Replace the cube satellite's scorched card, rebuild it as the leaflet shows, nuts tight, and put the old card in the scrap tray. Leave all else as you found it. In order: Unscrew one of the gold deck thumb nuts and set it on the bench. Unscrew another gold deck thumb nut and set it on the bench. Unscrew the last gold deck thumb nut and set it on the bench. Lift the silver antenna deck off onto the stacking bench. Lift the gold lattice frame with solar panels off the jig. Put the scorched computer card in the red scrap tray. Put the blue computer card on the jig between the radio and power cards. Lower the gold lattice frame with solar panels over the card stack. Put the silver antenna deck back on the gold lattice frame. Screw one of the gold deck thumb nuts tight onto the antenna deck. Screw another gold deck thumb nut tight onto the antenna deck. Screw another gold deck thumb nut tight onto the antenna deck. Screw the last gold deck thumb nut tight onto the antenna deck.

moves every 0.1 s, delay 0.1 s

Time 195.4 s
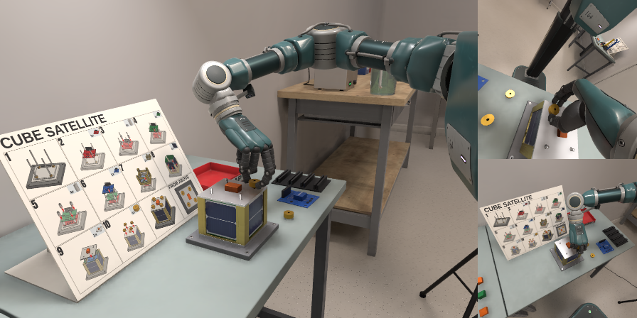C518 R509571439501600501569500427023t516528624i524566625m506566625r491541558l478539553e557505494

R501499499499558501500r500500502l500500502e548496524
R501501499499551500500
R501501499499541501500t499502500i500499500m500498500r499500507l501500506
R501501499499528501500t499504500i500496500m500496500
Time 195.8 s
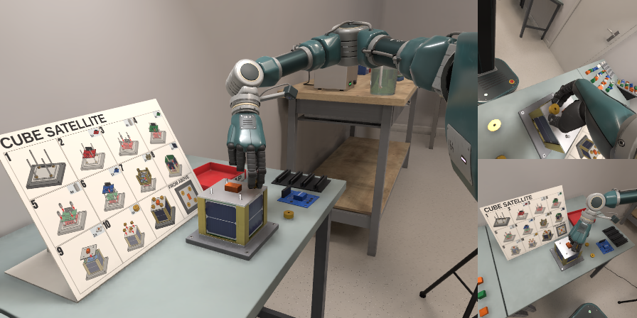C518 R510571439501600500497500400023t516528624i524565625m506566625r491541560l478539555e575504503

R501500499500516501500
R501501498500507500500t499500500i499501500m500501500r500500501
Rt501505498i499499499m500499499r500500499l500500499
Rt502511497i499496499m500496499r500500497l500500497
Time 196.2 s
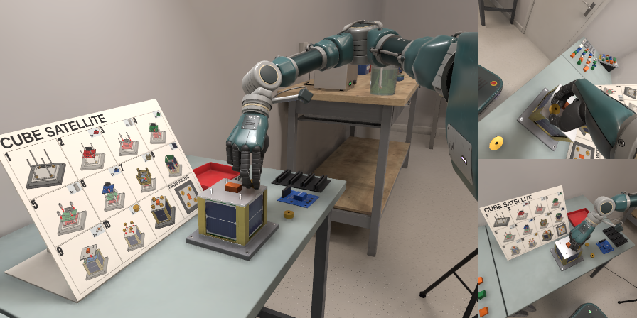C518 R510572439500600500470500405020t515529624i524564625m506564625r490541566l479539560e581503505

Rt502514496i499494498m500494498
Rr500500497l501500497
R501499498501493500500i499494498r500500497
R500498499501480500500l501501498e486502496
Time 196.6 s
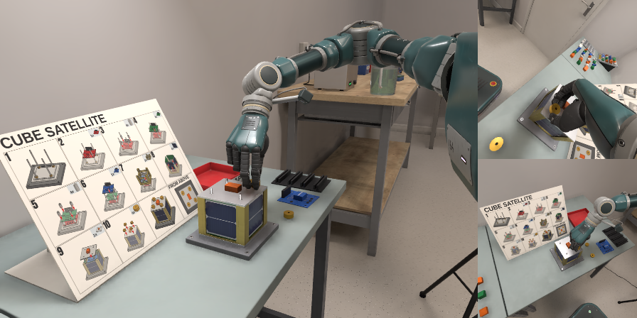C518 R510572439500600499470500405017t515531624i523563625m506562625r490541563l479539557e581504505

R500498498501466500500r500500497l500500498
R500497498500457500500l500500498e467503487
R501497498500452500500
R501496498500451500500t500513496r500501497l500501498e461501480
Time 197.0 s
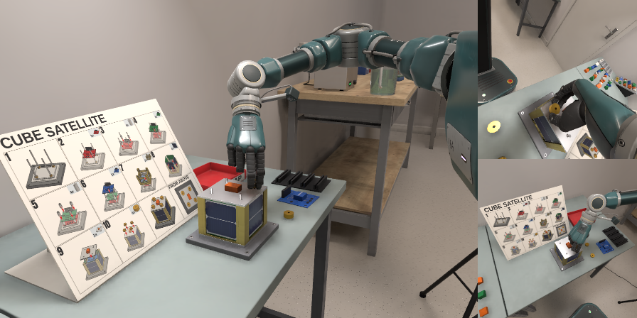C518 R509572439500600500510500400017t516531624i523564625m506562624r490540560l479540554e572505502

R501496498500451500500e461498477
R501496498501451500500e464497476
R501497498501450500500r500501499l500501499e466499475
R501497498501450500500
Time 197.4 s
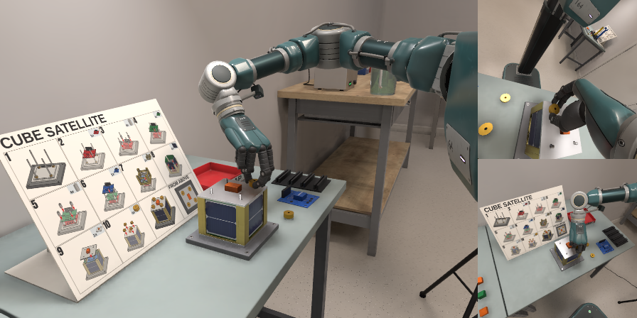C518 R509571439500600500571500429017t515531624i523564625m506562624r490541557l478541552e557505494

R501498498501450500500e473498476
R501498498501451501500r500501499
R501498498501453501500e483492481
R501498499501458500500
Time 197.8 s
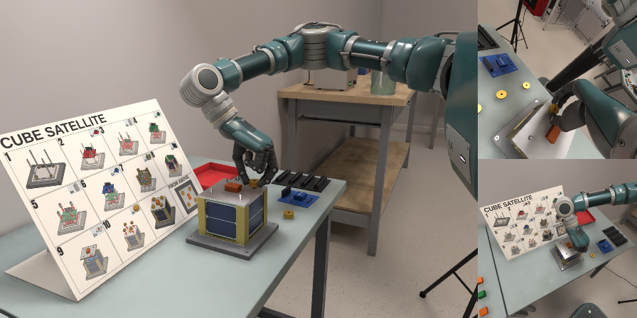C518 R509571438500600499600500491016t515531624i523564625m506562624r490542556l478542551e546504485

R501500499501469500500
R500500499501484500500
hold
hold
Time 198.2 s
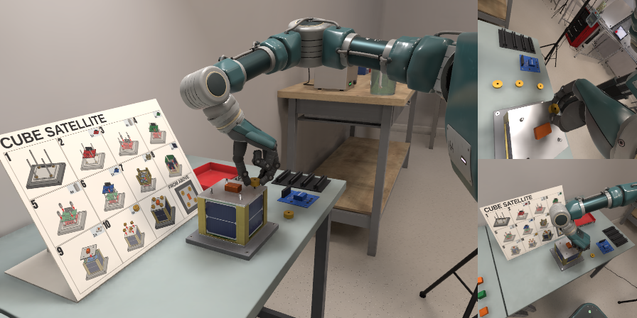C518 R509570438500600500594500535016t515531624i524564625m506562624r490543556l478542551e542502480

hold
R501499499
R501497499e500494499
R501495499e501490499
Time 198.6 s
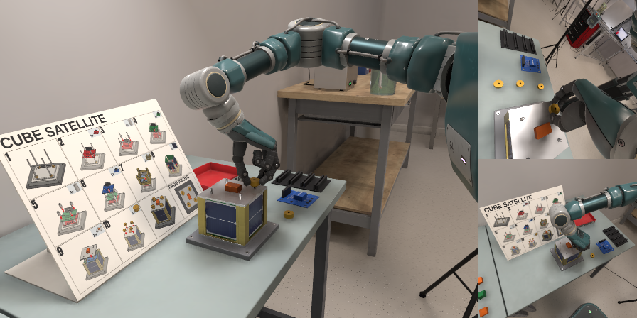C518 R509570438501600500594499535016t515531624i524564625m506562624r490543556l478542551e542502480

R501494499e501488498
R501495499e501490498
hold
hold
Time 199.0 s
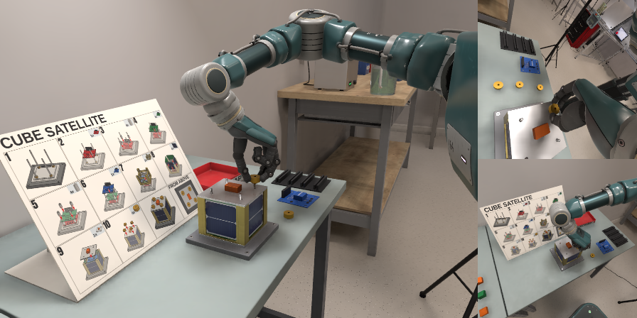C518 R509568439500600500594500535016t515531624i524564625m506562624r490543556l478542551e542498479

hold
R501491501500502500500
R501485507500504500500
R500489520500509501500
R500502534500513500500
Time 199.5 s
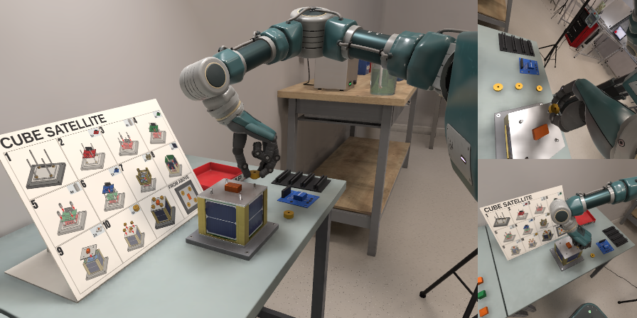C518 R509565440500600500595500532016t515531624i524564625m506562624r490543556l478542551e544496480

R500514544500517500500e520509522
R501521547500520500500e520511521
R501525546500522500500
R501527545500523500500
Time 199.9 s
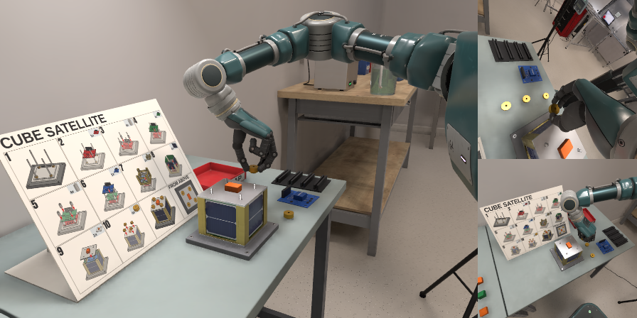C518 R509570456500600500599500511016t515531624i523564625m506562624r490543556l478542551e551499488

R500529545501523500500
R500529545501522500500e513517511
R501530543501521501500e508516508
R501530540501519501500
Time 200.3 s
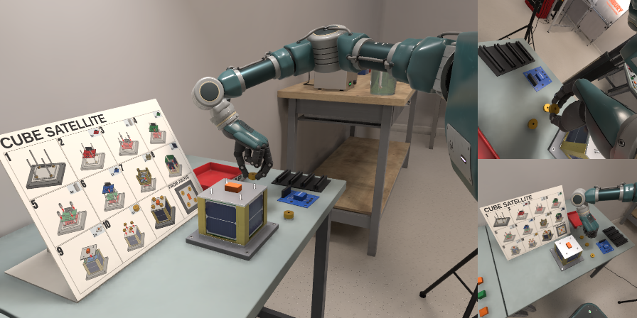C518 R509581475501600500598499478016t515531624i523564625m506562624r490543556l478542551e557507494

R501529531501514500500
R500526520500510500500
R500522509
R501519502
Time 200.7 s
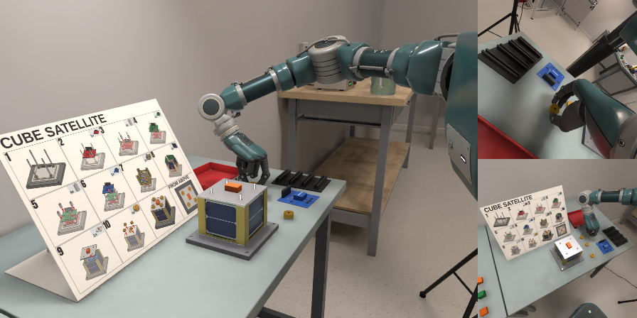C518 R510593488501600500591499458016t515531624i524564625m506562624r490543556l478542551e559514496

R501512499501500501500
R501505499t501509498i499495499
R501502499t500503500i500498500m500499500
Rt500499500i500501500m500501500
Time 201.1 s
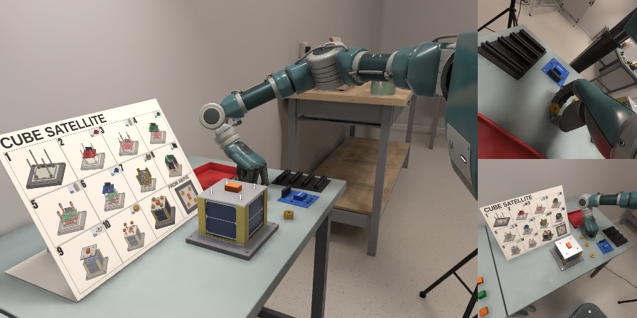C518 R510599489500600500590500457016t515531624i523564625m506562624r490543556l478542551e559517495

Rt500499500m500502500
Rt500498500i500502500m500502500
Rt500497500i500503500m500503500
Ri500503500
Rt500497500i500503500
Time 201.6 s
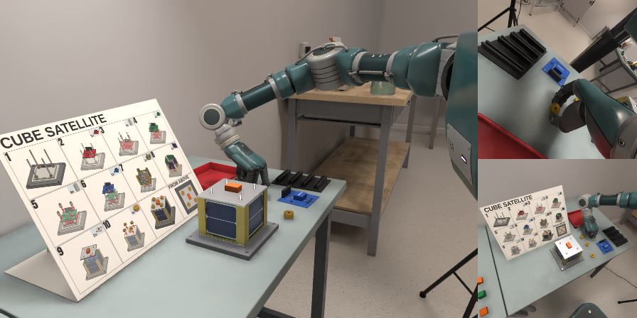C518 R509599489500600500590500457021t514529624i524566625m506565624r490543556l478542551e558517495

Ri500503500
Rt501497500
hold
Ri500502501
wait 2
R501489498t500501500e500493501
R501477497500503500500e502487502
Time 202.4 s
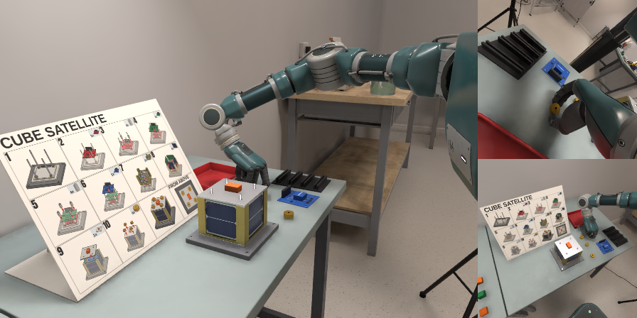C518 R509599489500600500590500457026t515526623i523568625m506566624r490543556l478542551e558517495

R500462495500511500500t500500501i500499500m500501500r500499502l500499501
R500454491499521500500t500499501m500502501r500499504l501497503
R498451482499528500500i500499500r500497505l501498505
R496453474500532500500t500499500r500499506l500499503e517482508
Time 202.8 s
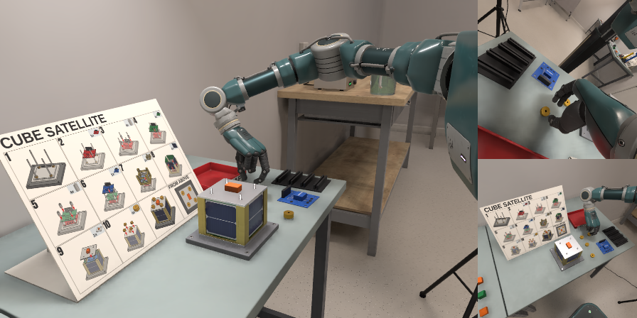C518 R509586488500600500583500444027t515526624i523568625m507567625r490542558l478540553e562511498

R494459465500535500500m500501500l500500502e516482507
R492464459499537500500r500501503l500500502
R492471454499538500500r500500502
R491476451499539500500r500500502l500500502
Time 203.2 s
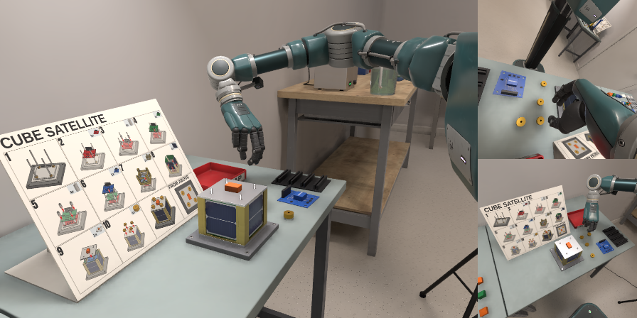C518 R507569475500600501548500412028t515525624i523568625m507569625r490541564l478539557e570504501

R491481449499539500500e516490505
R490484447499538500500l501500502e513488503
R490488446499535500500e506487500
R490492447499533501500e500486497
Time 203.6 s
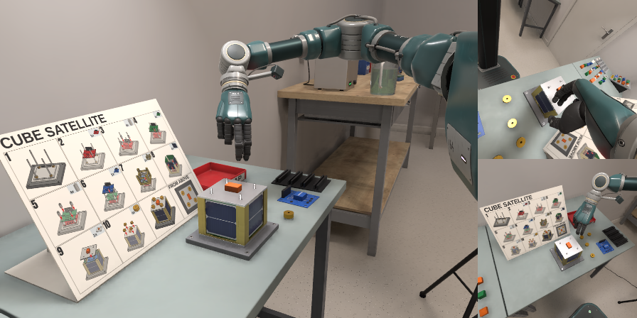C518 R503561456501600501497501400028t515525624i523568625m507569625r490541566l479539559e576500503

R491502454499528501500e497487496
R494511464500522501500e492490494
R496518479500513501500e492497496
R499518491500506501500
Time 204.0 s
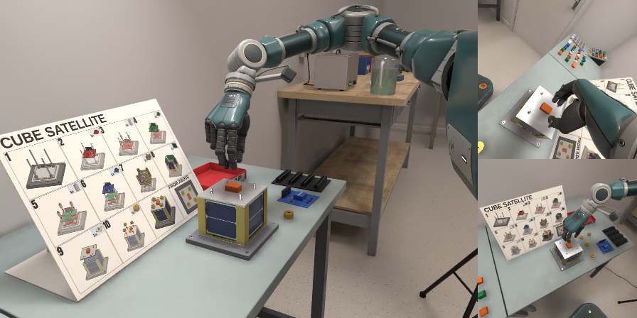C518 R499561438501600500458500409028t515525624i523568625m507569625r490541566l479539560e574494501

R501513498
hold
hold
hold
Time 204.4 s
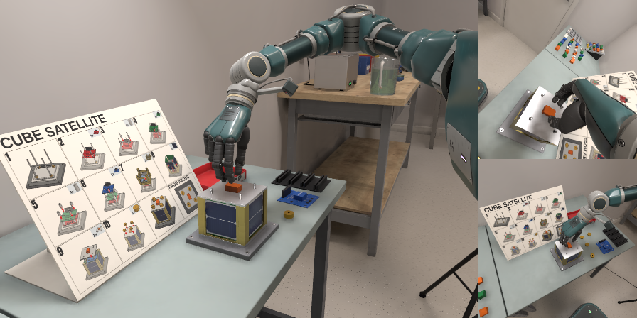C518 R498566436500600500453500412028t515525624i523568625m507569625r490541566l479539560e573494501

R500500499
hold
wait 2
R501506499
R501513499500499500500
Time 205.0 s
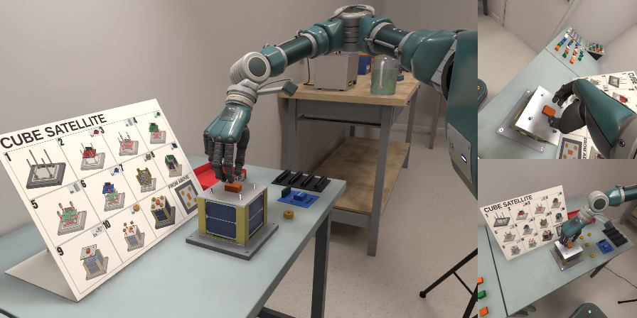C518 R498566436500600500453500412028t515525624i523568625m507569625r490541566l479539560e573495501

R501516499
R501513499
R501508498
hold
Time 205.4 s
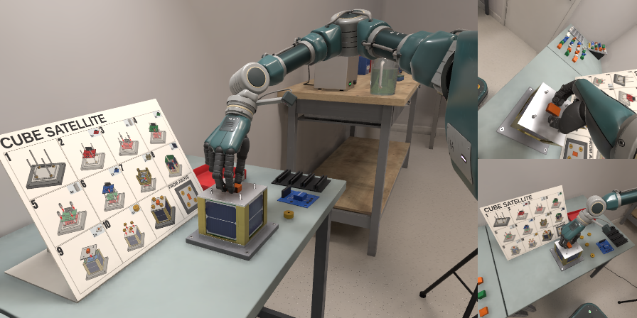C518 R498572436500600500454500411028t515525624i523568625m507569625r490541566l479539560e572497501

hold
Rt500502500i500498500m500497500
Rt500508500i500492500m500492500
Rt500502500i500499500m500499500
R501500499t501510498i500496499m500496499r500500499l500500499
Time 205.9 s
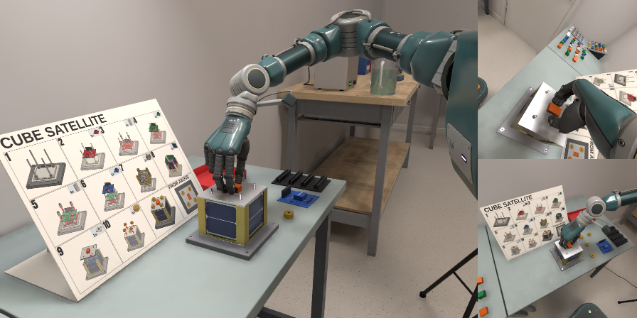C518 R498572436500600500454500411023t515527624i524565625m507565625r490541566l479539560e572498501

Rt502517495i499493498m499493497r500500497l500500497
Rt502522493i499489497m499489496
Rr500500497l501500497
Rt502520493i499490497m500490496r500500497
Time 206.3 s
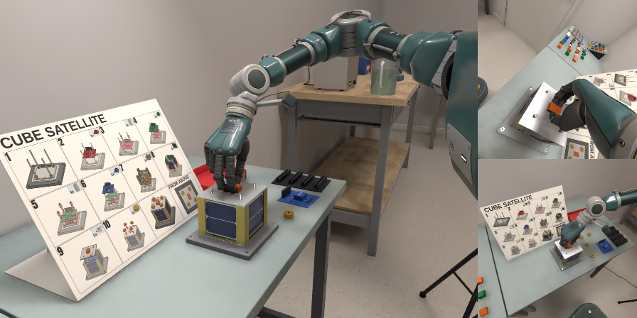C518 R498573436500600500454500411015t515533624i524563625m506563625r490541564l479539557e572498501

Rl501501498
Ri498490497r499500497l500500498
Rl500500498
Rr500501497l500500498
R501494499
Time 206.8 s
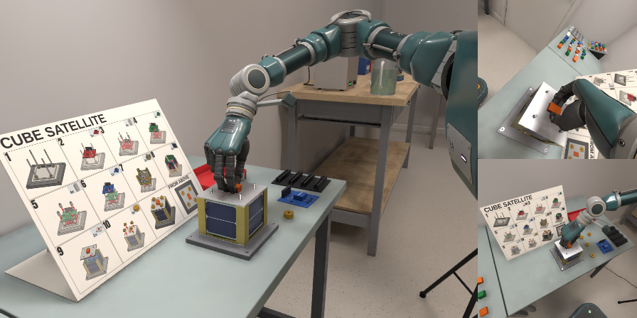C518 R498573436500600500454500411015t515533624i523562625m507562625r490540560l479539554e572498501

R501485499
R500476498r499501498l500501499e504490499
R500472498e505488499
R501471498e505489499
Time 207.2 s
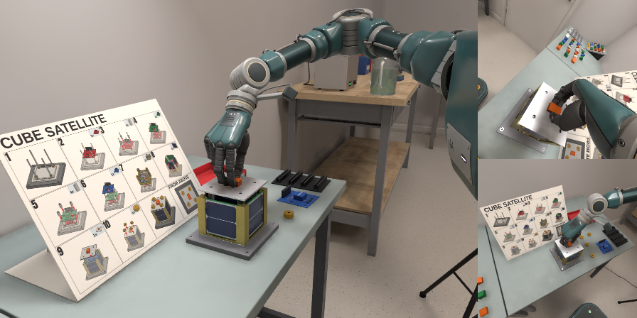C518 R498568436500600500454500411015t515533624i523562625m507562625r490541557l479540552e573496501

R501471499r500501499l500501499e506491500
R498472494
R493474485
R486483471
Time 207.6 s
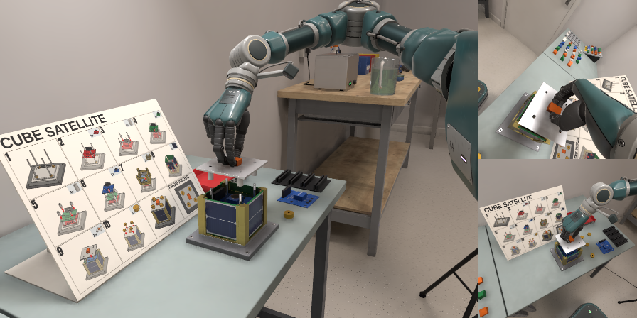C518 R498557435500600500454500411015t515533624i523562625m507562625r490542556l478541551e575491500

R480495460e466488478
R476508454e460490473
R476514453500501500500
R478521456
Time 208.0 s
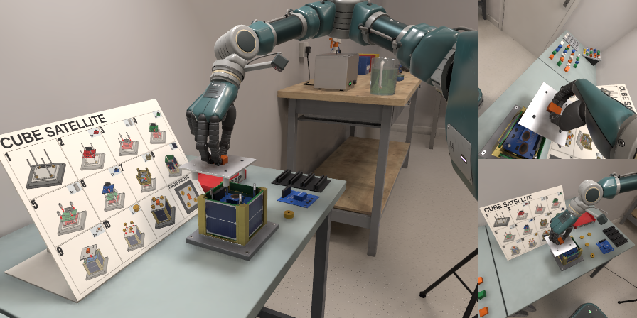C518 R490554421501600500454500411015t515533624i523562625m507562625r490543556l478541551e562486492

R480529460
R483538466500501501500e467512474
R487545474e471517477
R492547482e477521483
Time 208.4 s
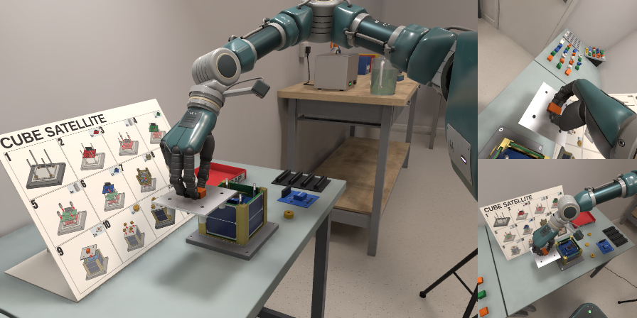C518 R482565405501600500453501412015t515533624i523562625m507562625r490543556l478541551e547489480

R496547491e483524489
R499540496
R500530499
R501518499
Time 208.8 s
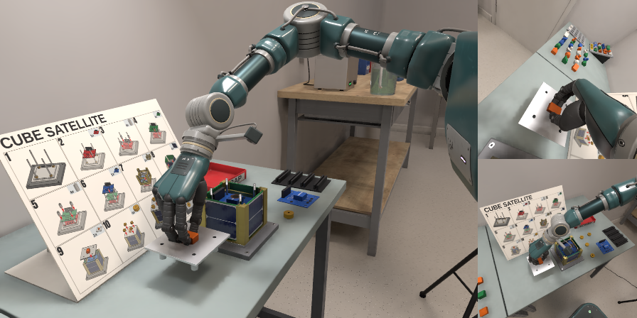C518 R479584400501600500453500412015t515533624i523562625m507562625r490543556l478541551e539497475

R501508499
hold
hold
hold
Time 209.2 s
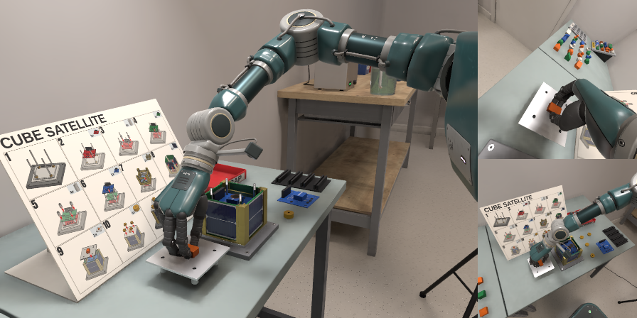C518 R479588400500600500453500412015t515533624i523562625m507562625r490543556l478541551e538500474

hold
R501503499
R500507500499500499500
R500509500
R500508500t501515495i499492498m499493498
R501505499t500505498i500497499m500498499
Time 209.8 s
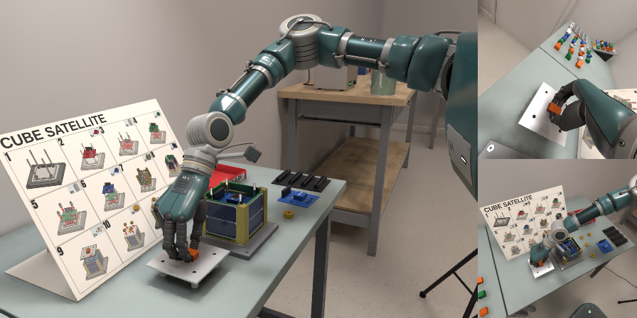C518 R479591401501600499453500412015t515533624i523562625m507562625r490543556l478541551e538502475

Rt500499500i500501500m500501500
Rt500499500
Rt500499500i500502500m500502500
Rt500498500i500502500m500502500
Rt500497500i500503500m500503500
Ri500501500m500502500
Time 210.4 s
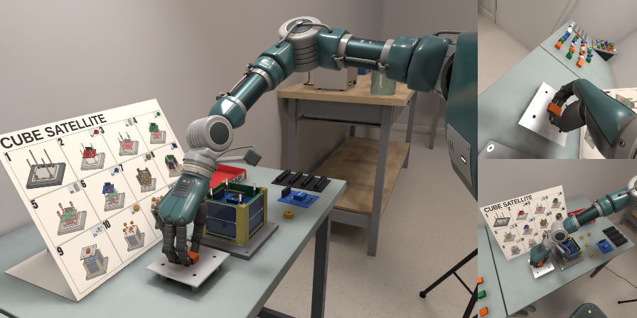C518 R479592401501600499453500412020t515530624i523565625m507565625r490543556l478541551e538503475

hold
Rt500498500
hold
hold
Rt501499500
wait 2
R501488499
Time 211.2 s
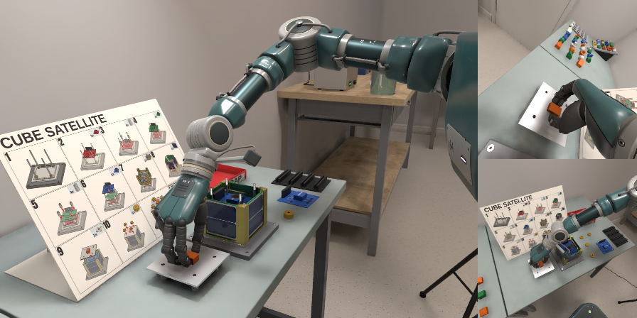C518 R479592401501600499453500412024t515527624i523566625m507567625r490543556l478541551e538503475

R501474500e505485503
R503458502i500501500r500498502l500499502e511475507
R506451506t499499501r500498506l501498505e516474511
R511449516i500501500m500501500r500500505l500499504e524476519
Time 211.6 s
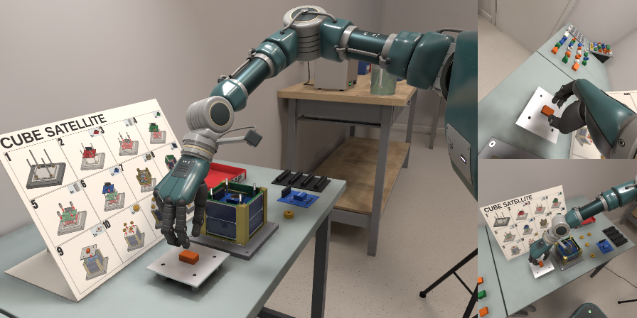C518 R480581402501600499453500412025t516527624i523567625m507567625r490541557l478541552e540497476

R515454526i500501500r500500503l501498503
R521466536r500500502l500499504
R525477543501500500500r500500502
R527487548r500500502l500501503e543502533
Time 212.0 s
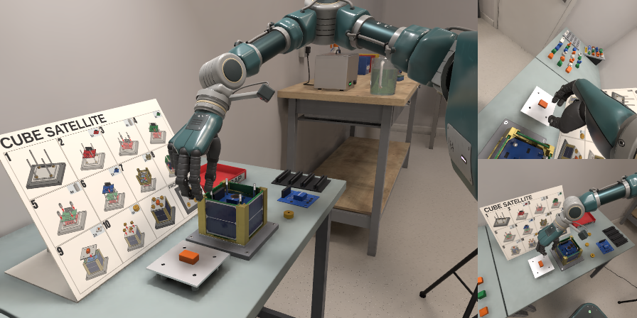C518 R486564413501600499453499412027t515526625i524568625m507568625r490541562l478538557e552489485

R527493547501499500500r500500502e544507531
R524501542r500500502l501500501e537512525
R520506533e530512519
R512512520r500499501e517510511
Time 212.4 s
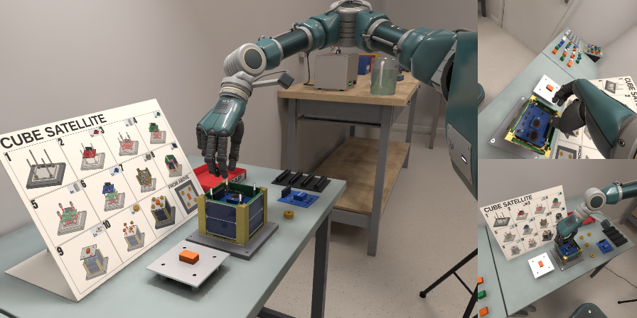C518 R496562432500600500453500412027t515526625i524568625m507568625r490541565l479539560e569492498

R505515507r500499501e504508504
R501512500
hold
hold
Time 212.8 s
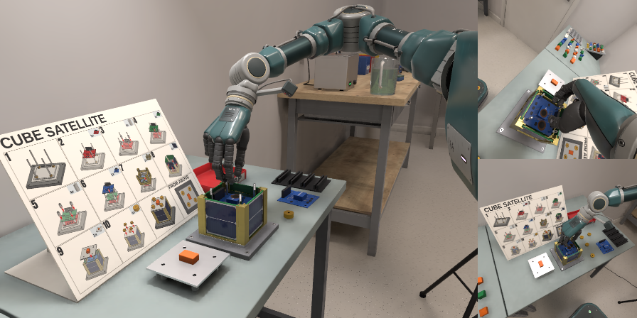C518 R498567436501600500453500411027t515526625i524568625m507568625r490540566l479539560e573495500

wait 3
Rt500498500i500504500
Rt500484502i501520500m500511501r500500504l500500501
Rt498463498i499537496m499532498r498509529l501498513
Rt499450488i498550485m498549490r496544548l497520540
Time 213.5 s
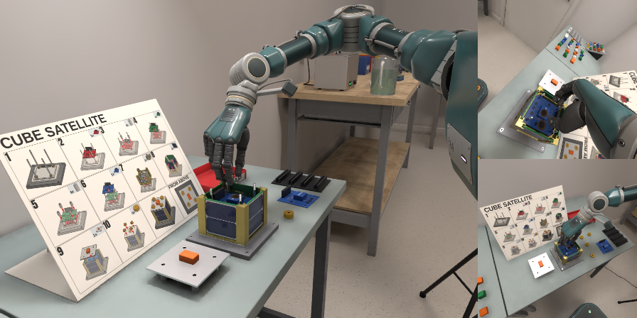C518 R498567436501600500453500411037t515521625i524575626m507571625r490540567l479539560e573495500

Rt500456481i497536485m498543486r493580534l492562538
Ri498523486m498530485r499573509l488583508
Rt501489491r503546489l493562483
Rr503518491l499527481
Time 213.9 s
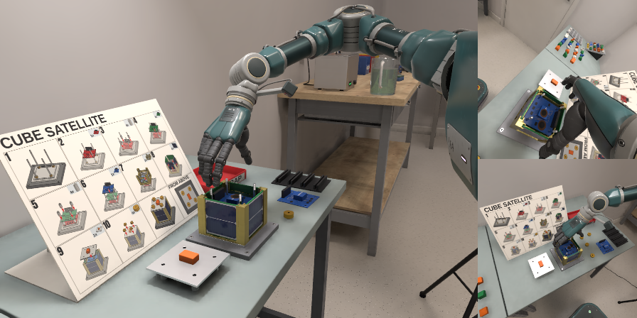C518 R498567436501600500453500411096t514470612i521625610m504624612r485612614l471598604e573495500

Rt501498497l501507492
R501504499t500507506i500495505m500494506r500494506l503492508
R501512499500500501500t500512510i500489510m500488510r500489509
R501519499t500511509i500489510m500487510r500488509l502490510
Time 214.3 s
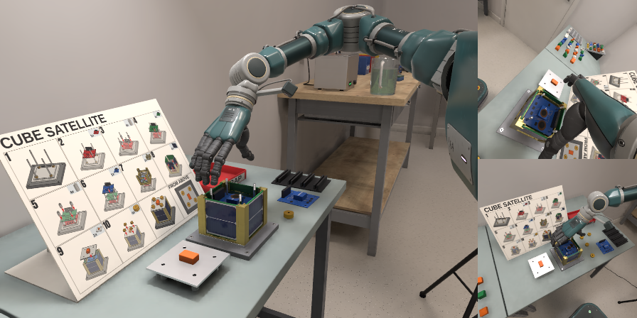C518 R498567436500600500453500411096t515465608i521628608m504629610r487628607l470622587e573495500

R501522499t500509505i500487509m500487509r500488508l501490508
R501521499i500486508m500487507r500489507l500489508
R501520498t500504502i500485507m500487505r500489506l500490507
R501514498t500504502i500487504m500488502r500488503l500490506e496504499
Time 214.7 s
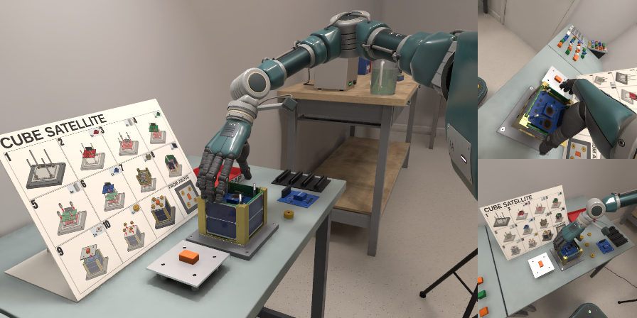C518 R498576436500600500453500411096t515478618i521612621m504612623r488612619l472607600e571499501

R501507498t500505503i500490502m500490501r500489501l501492504
Rt500508504i500504499m500499501r500495500l500497501
Rt500509504r500501500l500498501
Rt500502501i500495501m500499500r500499500
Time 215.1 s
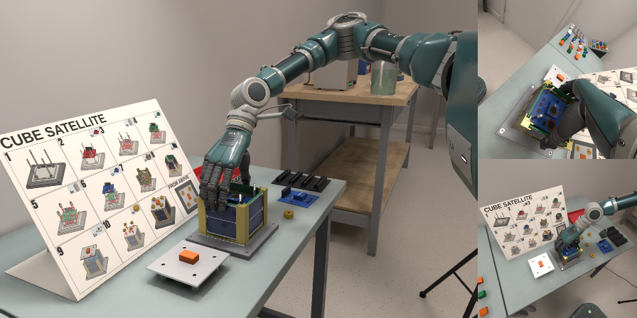C518 R498579435500600500454500411096t515484621i521603624m504601625r487600621l472597606e570499500

R501500500t501512502i500484503m500492500r500496501l501497501
Rt501535503i500474504m500484500r500491502
Rt502559497i499466502m500479500r500488502
Rt502563494i499463501m500477499l500499501
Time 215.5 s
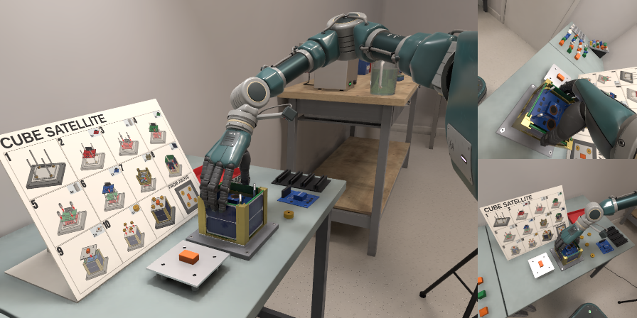C518 R498579435500600500454500411096t515488623i521601625m504601625r487601621l473596606e570500500

Ri499462501r501488502
Rm501476499
hold
Rt502560494
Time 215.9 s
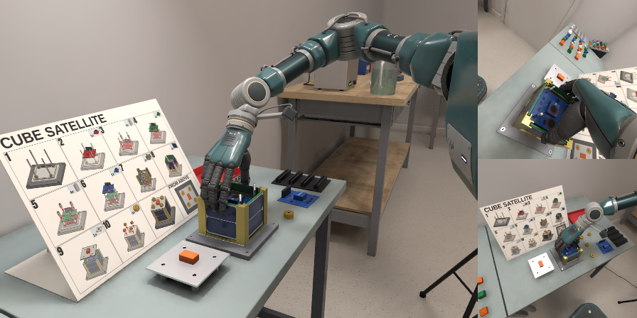C518 R498579436499600500454499411096t516491623i521602625m504601625r488601622l473595607e570500500

Rt502558495i499463501l499499501
Rt502557495i499464501m500477499
hold
Rt502559494i499463501m500476499
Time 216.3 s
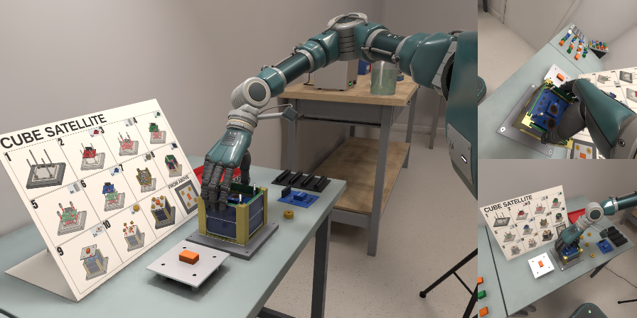C518 R498579436499600500454499411096t515491623i521602625m504601625r488602622l473594607e570500500

Rt501560494i499462501
Rt501559494
Rt501558495i499463501
Rt501557495i499464501
Rt501558495i499463501
Rt501560494i499462501
Rt501559494i499463501
Rt501558495
Rt501557495
